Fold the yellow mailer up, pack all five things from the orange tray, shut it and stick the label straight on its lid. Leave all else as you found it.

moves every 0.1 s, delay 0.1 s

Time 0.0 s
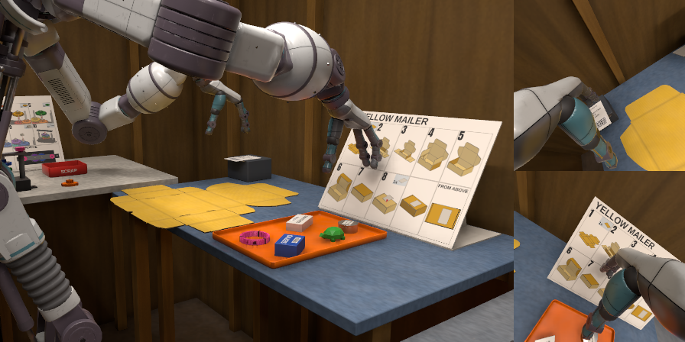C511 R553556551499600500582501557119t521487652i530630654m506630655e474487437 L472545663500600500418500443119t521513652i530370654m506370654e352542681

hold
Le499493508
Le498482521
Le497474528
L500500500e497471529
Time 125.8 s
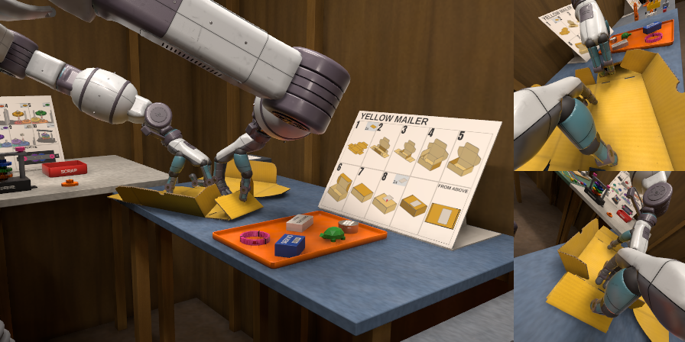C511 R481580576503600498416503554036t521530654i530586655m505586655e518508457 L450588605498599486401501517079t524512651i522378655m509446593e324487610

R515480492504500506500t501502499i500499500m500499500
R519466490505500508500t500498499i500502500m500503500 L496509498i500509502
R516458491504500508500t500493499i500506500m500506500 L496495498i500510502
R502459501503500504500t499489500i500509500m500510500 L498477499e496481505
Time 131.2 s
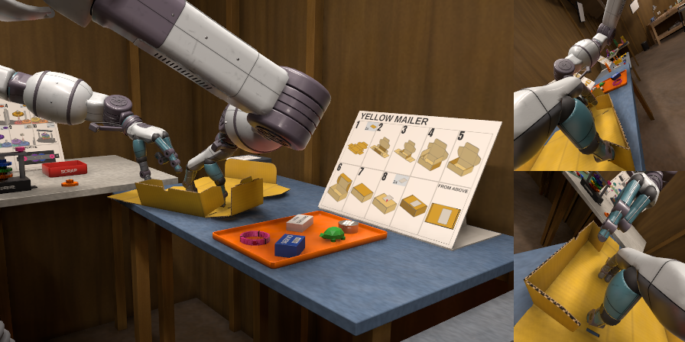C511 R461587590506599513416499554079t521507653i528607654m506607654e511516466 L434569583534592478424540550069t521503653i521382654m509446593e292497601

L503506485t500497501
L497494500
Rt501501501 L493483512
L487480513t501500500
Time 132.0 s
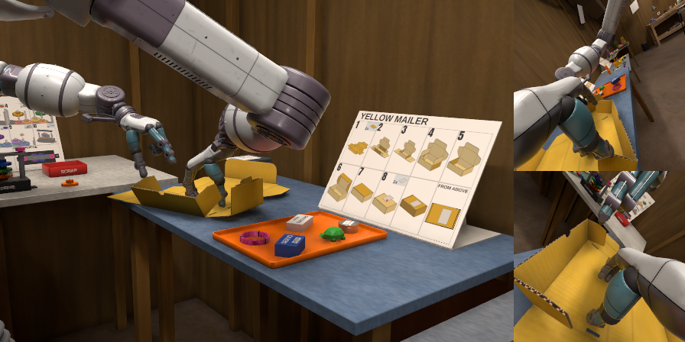C511 R461587590507599513416499555079t521507653i528606654m506607654e511516466 L428560582534591478424541550066t521500654i521382654m509446593e284492601

L468496526500500502500t500492499i500510500e475490493
L465501531500500502500t500490500i500511500e476491492
L466506531500500502500t500491498i500511494e479493492
L469512532501500502500t500490493i501511489e484497493
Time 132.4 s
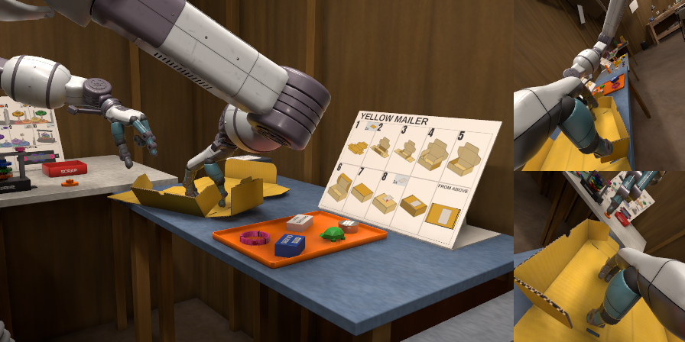C511 R461587590507599512416499555079t521507653i528606654m506607654e511516466 L414557591533592479423539550054t522493653i521392654m509446593e273487598

L471517532t502489485i503510484e489500494
L472520532500500502500t502490482i501503492e492500495
L472521532501500503500t501495490i501503492e494501496
L472522531t501497493i501502495e495502497
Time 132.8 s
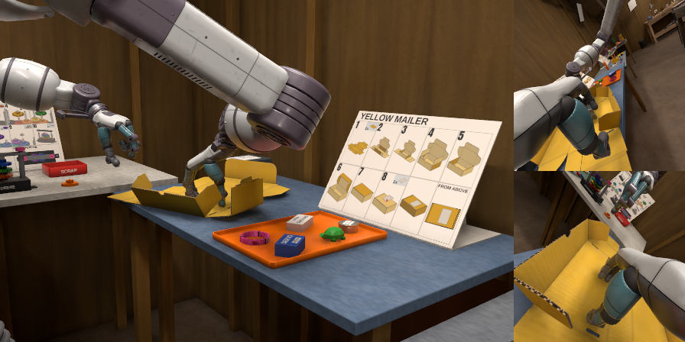C511 R461587590507599513416499555079t521507653i528606654m506607654e511516466 L399564606531593480422537551032t524478637i524405640m509446593e266486594

L476526526501500502500
L487535517t501499498
L496537508t501500500
L500523503t500501500
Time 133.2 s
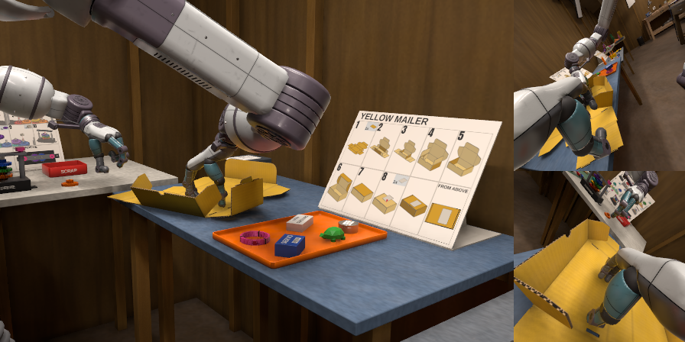C511 R461587590507599513416499555079t521507653i528606654m506607654e511516466 L390574614530594481422535551029t524476633i525408635m509446593e266489593

hold
L501501501t499500500
hold
hold
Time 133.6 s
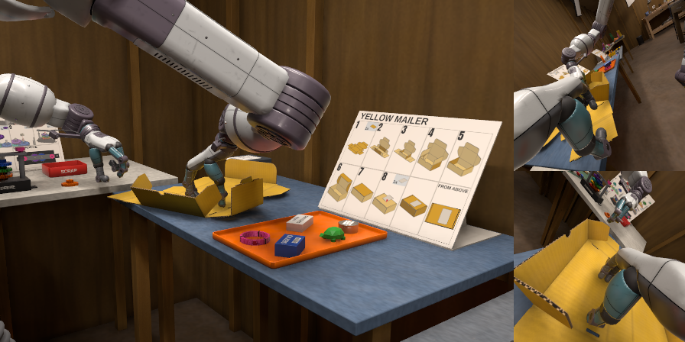C511 R461587590507599513416499555079t521507653i528606654m506607654e511516466 L390579615529594482421534551029t524476633i525408635m509446593e268492593

hold
L501503500
hold
hold
hold
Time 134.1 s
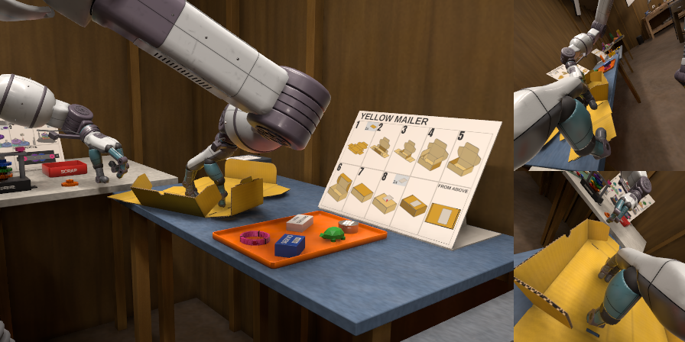C511 R461587590507599512416499555079t521507653i528606654m506607654e511516466 L390580614529594482421534551029t524476633i525408635m509446593e268492593

L500517503498500497500
L498533504496500494500e510521497
L498538503495500493500
L503530502495500493500
